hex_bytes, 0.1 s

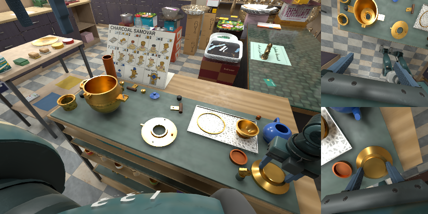R 359 465 191, 1 100 -1, 79 -1 -61, 61. L -237 85 334, 0 100 0, 92 0 -39, 110. Base. Head 23 44. Camera 521, 0 70 72, 100 0 0

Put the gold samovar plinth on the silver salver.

8008008008008008008B9800800800800800800000800800800800800
